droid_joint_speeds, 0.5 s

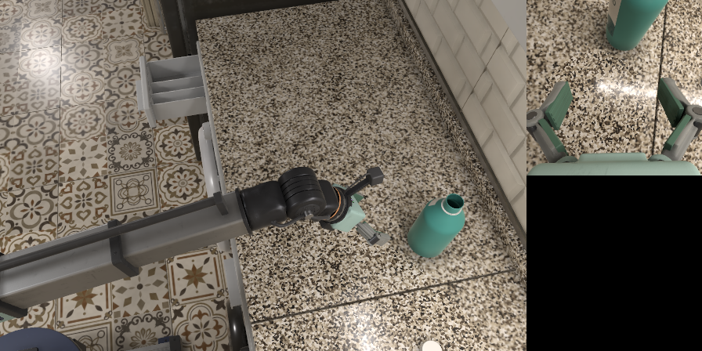R joints -3 99 187 187 -3 -55 -9, 1031 45 1029, 69 -1 -72, 16 -97 16, 96. Torso joints 578. Base. Camera 736 -315 1902, 10 50 -86, 98 -20 0

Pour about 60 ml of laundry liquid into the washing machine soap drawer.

[0.01, -0.06, 0.009, 0.009, 0.06, 0.22, 0.24, 0.00, 0.000, 0.000, 0.000, 0.000]
